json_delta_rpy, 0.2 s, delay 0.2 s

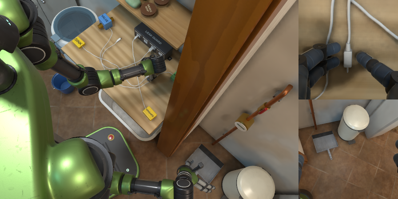R 438 -381 142, 59 -26 -76, 0 -95 32, 126, tips 0 -75 146, 12 74 147, -12 74 147. L 505 223 17, 0 0 -100, -21 98 0, 23, tips 0 20 145, 12 -19 147, -12 -19 147. Base. Camera 180 -324 1271, 19 31 -93, 87 -49 2

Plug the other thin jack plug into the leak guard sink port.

{"left": {"grip": 0.10, "thumb": {"thumb_x": 0.0, "thumb_y": -4.9, "thumb_z": 0.1}, "index": {"index_x": 0.0, "index_y": 5.2, "index_z": -0.1}, "middle": {"middle_x": 0.0, "middle_y": 5.1, "middle_z": 0.1}}}
